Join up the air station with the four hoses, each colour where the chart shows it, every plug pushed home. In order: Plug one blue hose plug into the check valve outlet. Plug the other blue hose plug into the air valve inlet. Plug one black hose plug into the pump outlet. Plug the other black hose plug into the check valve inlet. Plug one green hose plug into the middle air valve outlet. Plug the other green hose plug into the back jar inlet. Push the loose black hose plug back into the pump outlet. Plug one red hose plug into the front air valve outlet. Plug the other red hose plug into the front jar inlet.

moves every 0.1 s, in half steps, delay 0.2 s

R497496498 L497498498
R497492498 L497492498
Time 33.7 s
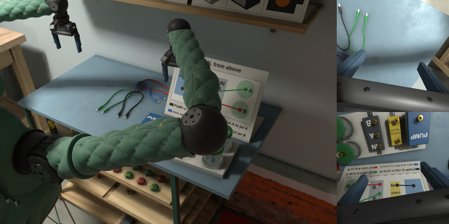C536 R500666525500600500408500540110e510620399 L371661602500600500408500540110e247626606

R498478499e501476511 L497478500e508486503
R497462500e501458511 L497462500e508468503
R496450499e499448512 L497452498e508460503
R497448498e499450512 L497452498e508464503
R497452498e500452510 L497454498e509464505
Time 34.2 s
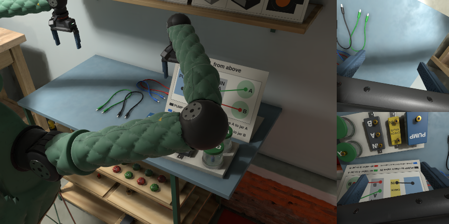C536 R500660525500600500408500540110e509615399 L372656602500600500408500540110e247622606

R497456498e501454511 L498456499e509464505
R498456499e501454511 L497458500e508464503
R498464499e501458511 L496466499e506468505
R496478499e504466511 L497478498e506476505
hold
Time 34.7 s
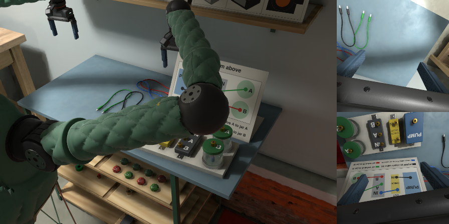C536 R500648525500600500408500540110e509604399 L371644602500600500408500540110e247611606

hold
L497498500
hold
hold
B499497498
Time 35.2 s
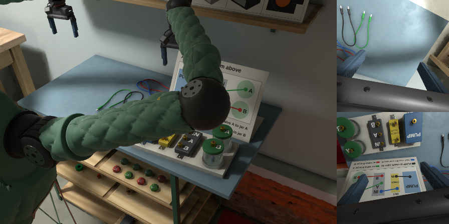C536 R500647525500600500408500540110e510600399 L372643602500600500408500540110e247607607

B495491494
B489482488
B484472482
B480464477
B476458473
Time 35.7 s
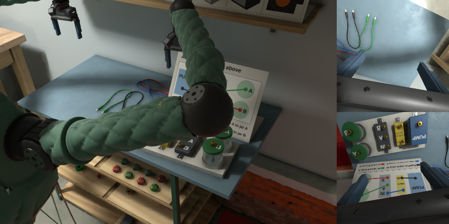C536 R505647516500600499409500542110e511601391 L379643597500600499409500542110e253607604

B473454470
B470451467
B468448465
B469447465
B470449466
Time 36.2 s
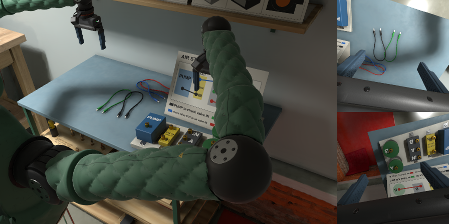C536 R530647466500600500415500553110e521601339 L416643562500600500415500553110e293607585

B471452468
B476458472
B479463476
B484472481
B489481487
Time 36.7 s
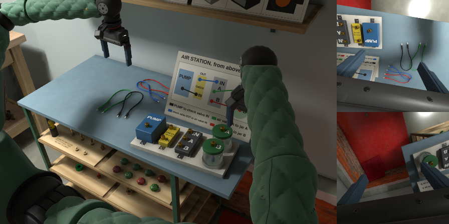C536 R547647423500600500422500562110e524600303 L442642530500600500422500562110e320607569

B494490493
hold
hold
hold
hold
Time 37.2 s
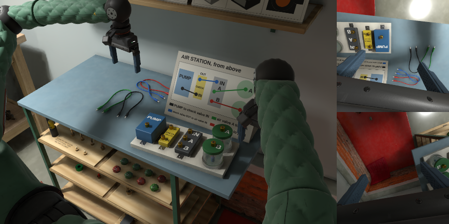C536 R550647410500600500424500565110e524599287 L450643521500600500424500565110e331608561

R498498496500502500497 L498496493500498500500
R494500508493508505500 L494502495501488498500
R490502523489516511491 L488510496502478497495
R486506537482526519500 L481516495504464498500
R486508547477534526492 L477520490504454498490e491490495
